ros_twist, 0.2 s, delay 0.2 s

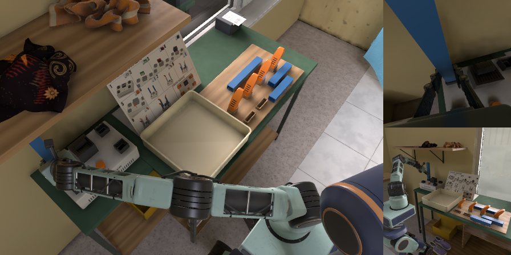R 764 383 191, 76 0 -65, -1 -100 -1, 35. Base. Camera 96 402 1095, 36 -41 -84, -75 -66 0

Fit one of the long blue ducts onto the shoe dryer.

twist: {linear: {x: 0.000, y: 0.000, z: -0.002}, angular: {x: 0.00, y: 0.00, z: 0.00}}
gripper: {position: 0.024}
cmd_vel: {linear: {x: 0.000, y: 0.000}, angular: {z: 0.00}}
